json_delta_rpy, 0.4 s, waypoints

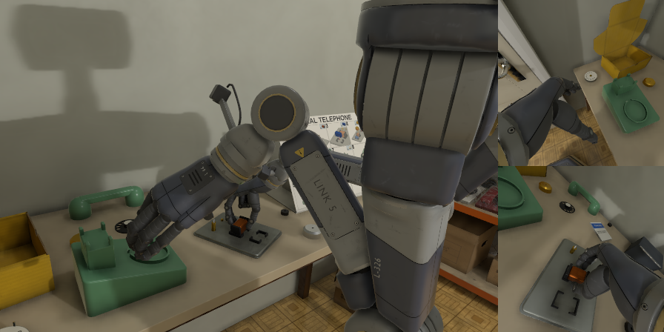R 585 60 41, -6 15 -99, 90 44 1, 35, tips 16 22 124, 24 72 125, 6 72 125, -10 41 59, -22 41 54. L 355 336 224, 46 -5 -88, 0 -100 6, 96, tips 15 12 123, 21 -106 124, 4 -106 125, -13 -107 122, -28 -104 102. Base. Camera -78 503 489, 77 -54 -34, -55 -83 5

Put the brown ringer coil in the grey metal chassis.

{"right": {"position": {"x": -0.5, "y": -0.8, "z": 5.2}, "rotation": {"roll": 0.2, "pitch": -0.3, "yaw": 0.1}, "thumb": {"thumb_x": -0.9, "thumb_y": -1.2, "thumb_z": 0.0}, "index": {"index_x": -0.8, "index_y": 0.1, "index_z": 0.0}, "middle": {"middle_x": 0.0, "middle_y": 1.1, "middle_z": 1.0}, "ring": {"ring_x": 0.0, "ring_y": -0.6, "ring_z": 4.7}, "little": {"little_x": 0.4, "little_y": -0.6, "little_z": 4.4}}, "left": {"position": {"x": 0.1, "y": -0.3, "z": 0.3}, "rotation": {"roll": 0.0, "pitch": -0.1, "yaw": 0.0}}}
